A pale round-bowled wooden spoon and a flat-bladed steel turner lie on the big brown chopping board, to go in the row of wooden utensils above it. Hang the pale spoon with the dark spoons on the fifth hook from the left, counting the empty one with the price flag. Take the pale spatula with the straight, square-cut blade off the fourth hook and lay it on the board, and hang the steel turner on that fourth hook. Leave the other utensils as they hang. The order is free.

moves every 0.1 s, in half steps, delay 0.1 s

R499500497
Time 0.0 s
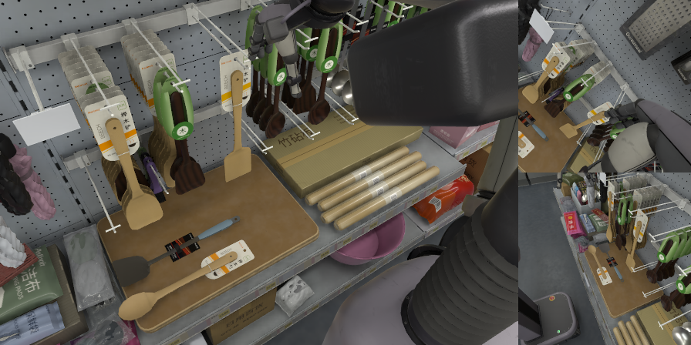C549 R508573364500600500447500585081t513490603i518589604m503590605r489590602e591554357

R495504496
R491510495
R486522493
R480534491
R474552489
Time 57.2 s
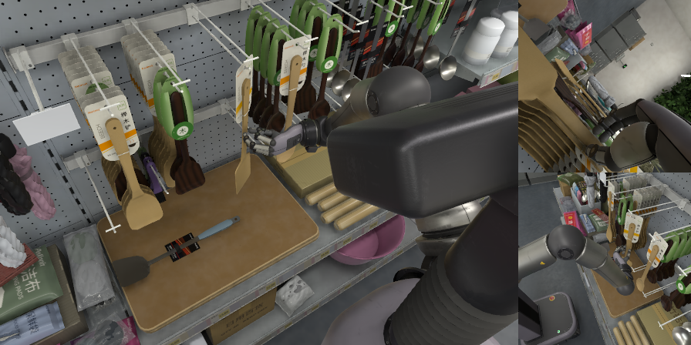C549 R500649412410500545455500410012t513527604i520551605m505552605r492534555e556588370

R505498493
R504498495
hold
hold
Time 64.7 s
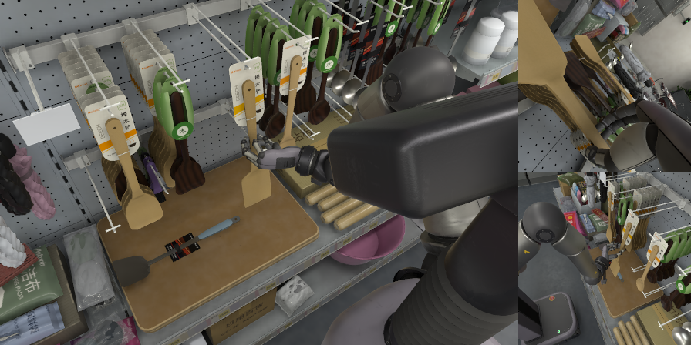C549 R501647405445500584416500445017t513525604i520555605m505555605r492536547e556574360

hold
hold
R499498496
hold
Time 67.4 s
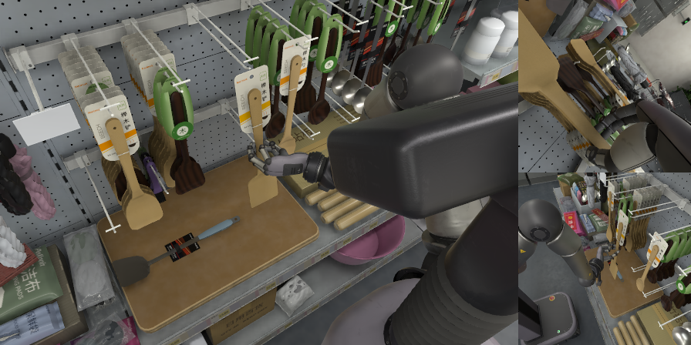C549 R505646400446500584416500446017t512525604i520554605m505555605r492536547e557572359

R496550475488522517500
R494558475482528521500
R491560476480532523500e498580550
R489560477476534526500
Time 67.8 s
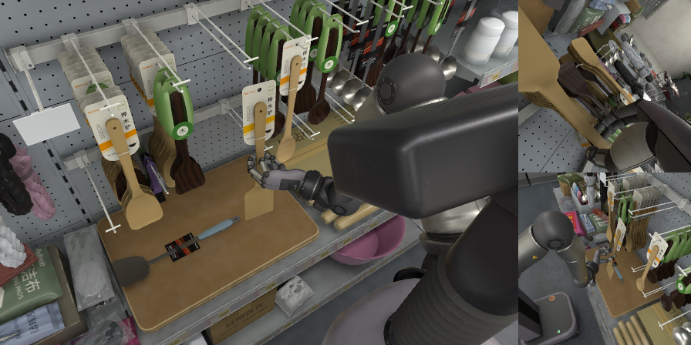C549 R505654396456502590411489456017t512525604i520554605m505555605r492536547e555580365

R487560476474534525500
R486560478473534524500
R486560478473534522500
R486558480471534522500
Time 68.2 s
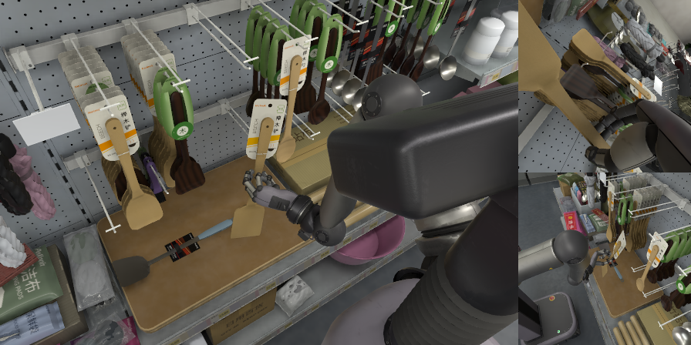C549 R504665393473510596407472477017t512525604i520554605m505555605r492536547e554594372

R486558480469532521500
R486558480468530521500t501510498i500497500
R487558483468530521500
R487558483466528520500
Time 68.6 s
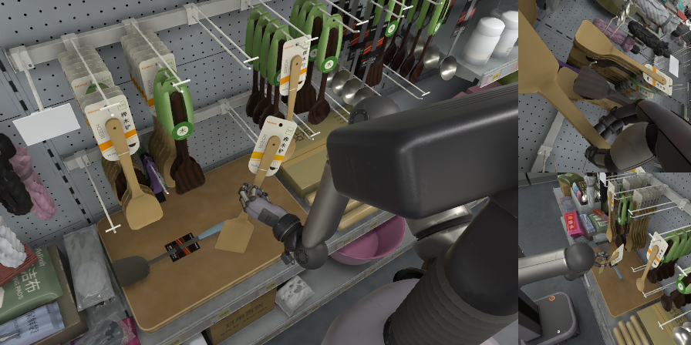C549 R502675391489524597409458500017t512524604i520554605m505555605r492536547e552607376

R486556485464528519500
R484556486462526519500
R483558488462526517500e506558502
R485558488461526516500e508556501
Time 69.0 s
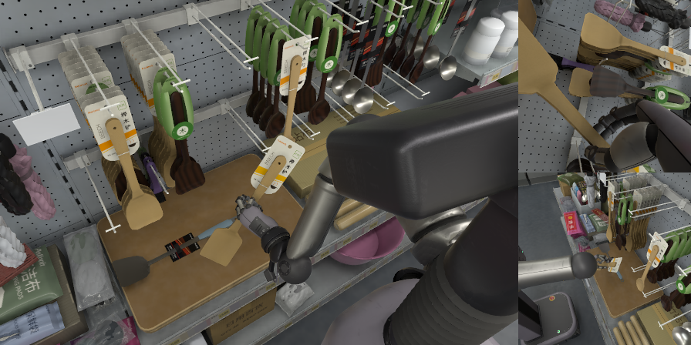C549 R500685388501542591416451524017t513525605i520554605m505555605r492536547e552618376

R485558488461524516500
R484556490459522515500
R484556492457520515500
R486556493457520515500
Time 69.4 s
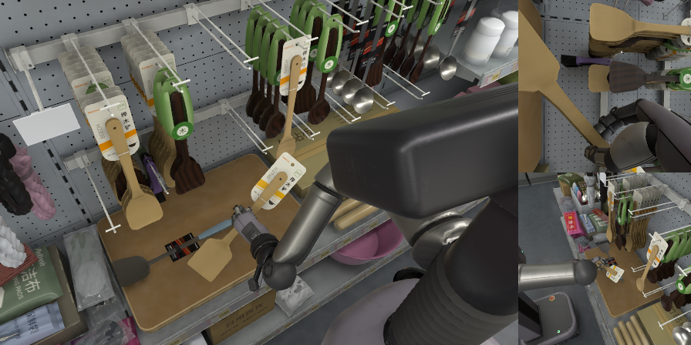C549 R498696386508562578425452546017t513525605i520554605m505555605r492536547e553627376

R485556495457518515500
R485558495456516512500
R484558497456514512500
R484558497454512511500e523530500
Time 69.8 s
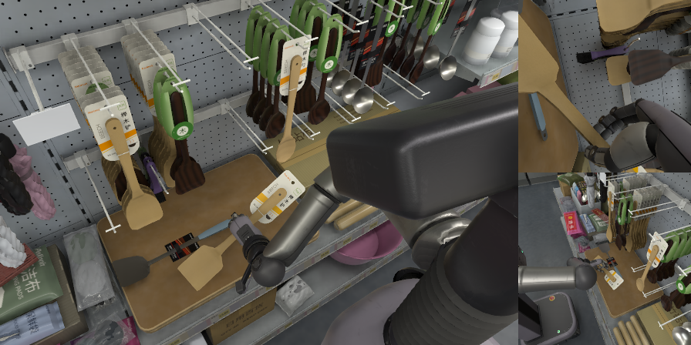C549 R496706385510580560435460564017t513525605i520554605m505555605r492536547e555632376

R484558499453512513500e523528500
R484558499453510513500
R483558500453508513500
R484558499454506511500
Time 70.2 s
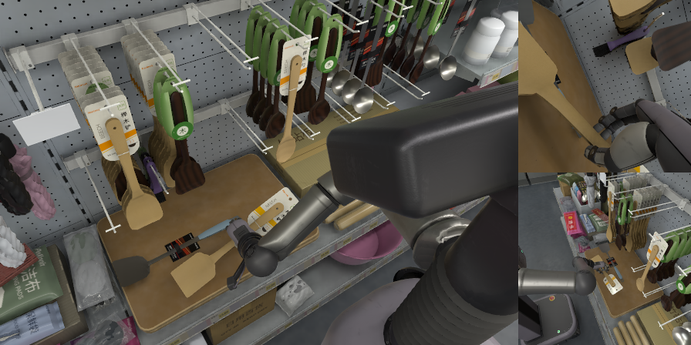C549 R493717384508593536442475578017t513525605i520554606m505555605r492536547e558636376

R483558500454506510500
R487560500459504509500
R489556501468502508500
R492552499477502507500
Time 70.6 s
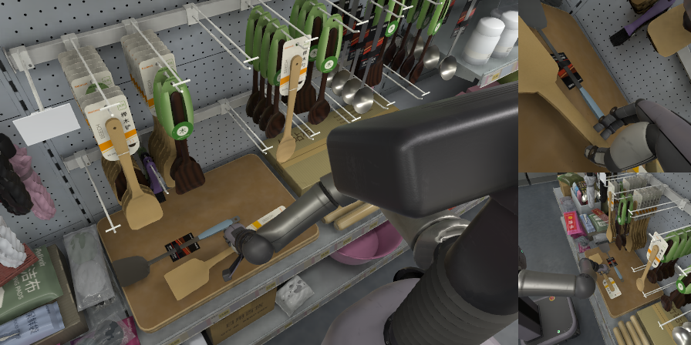C549 R490727383503599511446492584017t513525605i520554606m505555605r492536547e560639376

R494546498e498532489
R497538497
R499530497
R500524500
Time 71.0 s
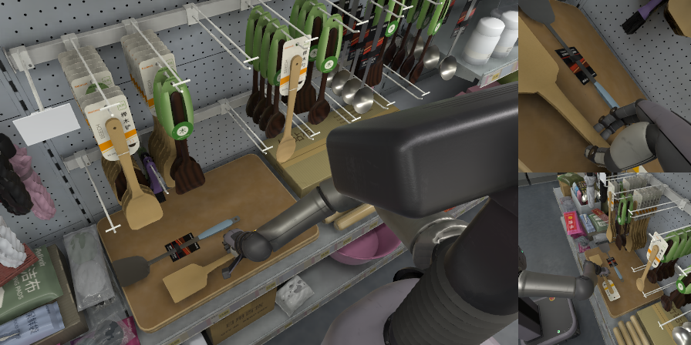C549 R489736383500600500447500585017t513525605i520554606m505555605r492536547e559644374

R501520498
R501516498
R499510497
R500504500500500500500
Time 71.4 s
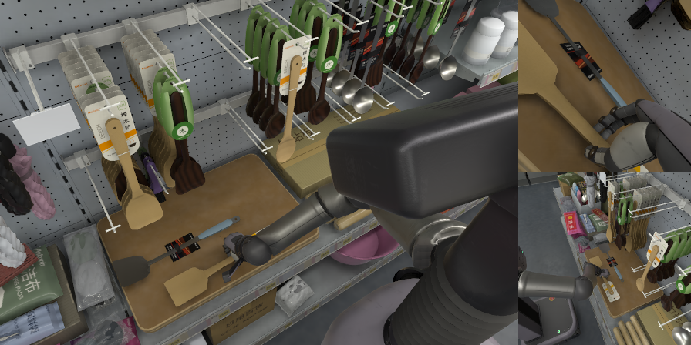C549 R489740383500600500447500585017t513525605i520555606m505555605r492536547e558647373

Ri499496498
hold
hold
hold
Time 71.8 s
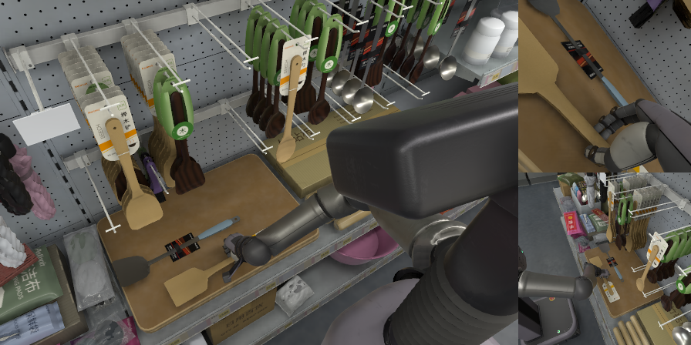C549 R489740383500600500447500585017t513525605i520554605m505555605r492536547e558647372

hold
hold
R500500500
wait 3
Rt500505499i500498500m500498500
Rt500499500i500499500m500499500
Rt500498500i500501500m500501500
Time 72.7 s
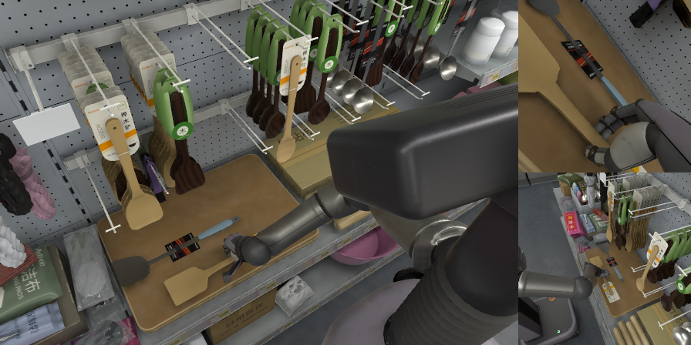C549 R489740383500600500447500585018t513525605i520555605m505555605r492536547e558647372

Rt500497500i500503500m500503500
Rt500496500i500504500m500504500
Rt500492500i500507500m500507500r500499502
Rt499492500i500504500r500499504
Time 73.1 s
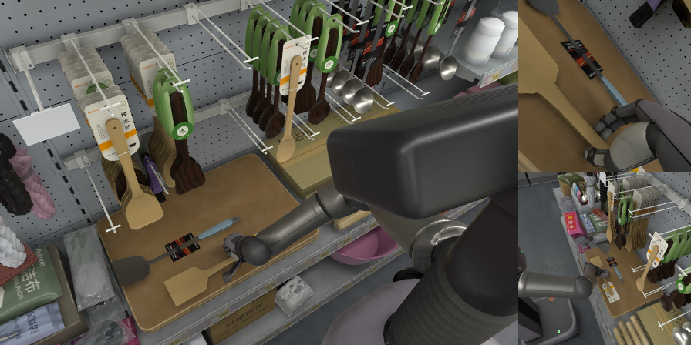C549 R489740383500600500447500585023t513522605i520557605m505557605r492536547e558647372

Rt499492500i500503500m500505500r500499504
Rm500504500r500499505
Rr500499504
Rr500499504
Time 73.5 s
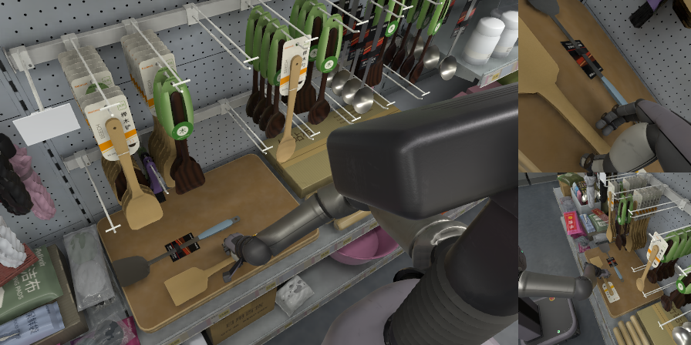C549 R489740383500600500447500585036t513514605i520562605m505563605r492535552e558647372

hold
Rt500503500i500499500m500499500
Rt501510499i499496500m500496499r500500499
Rt501516497i499494499m500493498r500500497
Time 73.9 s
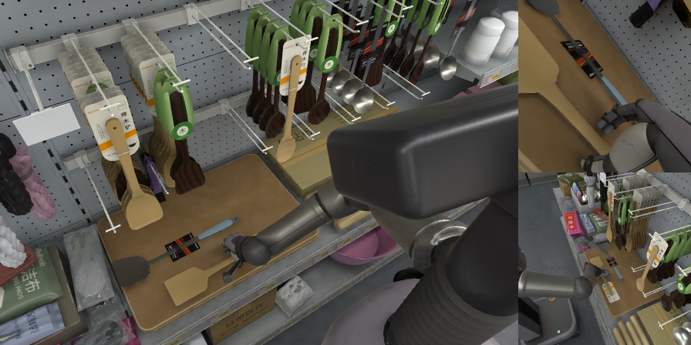C549 R489740383500600500447500585036t512514605i520562605m505564605r492534555e558647372

Rt501517497i499494499m500492498
Rt500494501i500505501m500503501r500500501
R498492499t499488502i501507501
R498486499t499486502i501508501
